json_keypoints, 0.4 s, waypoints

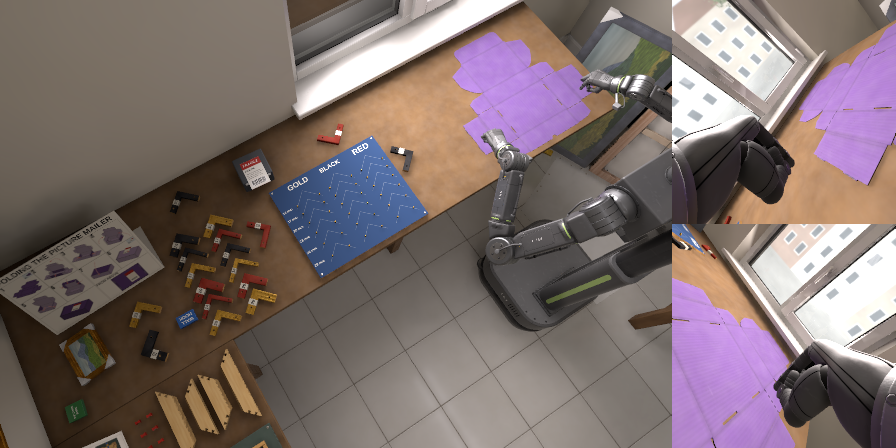R 502 -235 909, 36 3 -93, 86 38 34, 0, tips 18 38 67, 14 41 105, 5 37 63, -8 33 56, -19 32 50. L 503 200 908, 36 -3 -93, -86 38 -34, 0, tips 18 -37 67, 14 -40 105, 5 -36 62, -8 -33 56, -19 -33 50. Base. Camera 65 1099 2444, 28 -16 -95, -51 -86 -1
{"right": {"points": [459.4, -239.2, 1021.1, 493.5, -239.1, 905.6, 510.6, -231.5, 912.4], "thumb": [18.0, 37.6, 67.5], "index": [14.4, 40.5, 104.7], "middle": [5.4, 36.7, 62.6], "ring": [-8.4, 33.4, 55.9], "little": [-18.9, 32.3, 50.3]}, "left": {"points": [459.4, 203.1, 1020.1, 494.0, 203.4, 904.8, 511.2, 195.9, 911.7], "thumb": [17.7, -37.2, 67.3], "index": [14.5, -39.9, 104.5], "middle": [5.0, -36.4, 62.2], "ring": [-8.1, -33.5, 56.0], "little": [-18.8, -32.6, 50.1]}, "base": [0.0, 0.0, 0.000]}

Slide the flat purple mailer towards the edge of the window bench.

{"right": {"points": [595.6, -312.4, 941.7, 635.4, -322.2, 828.5, 653.0, -316.0, 835.9], "thumb": [17.9, 37.5, 67.4], "index": [14.1, 40.3, 104.6], "middle": [5.3, 36.5, 62.5], "ring": [-8.4, 33.2, 56.2], "little": [-18.4, 32.3, 50.6]}, "left": {"points": [595.7, 110.0, 940.6, 635.1, 121.4, 827.4, 652.7, 115.4, 834.7], "thumb": [18.2, -38.1, 67.7], "index": [14.1, -40.5, 104.4], "middle": [5.0, -36.2, 62.3], "ring": [-8.2, -33.5, 56.1], "little": [-18.8, -32.7, 50.0]}, "base": [0.0, -0.1, 0.000]}
